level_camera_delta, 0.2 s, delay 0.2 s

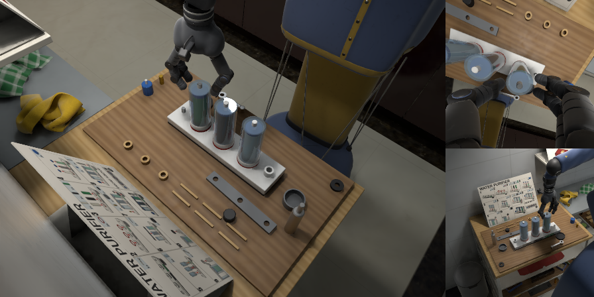R -34 567 592, -1 100 0, -91 -1 41, 57, tips 0 -40 176, 15 39 178, -15 39 178. Camera 760, 3 82 58, 100 -4 0

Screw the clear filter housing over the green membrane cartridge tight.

R500504501499416500489t500505500i500494500m500495500
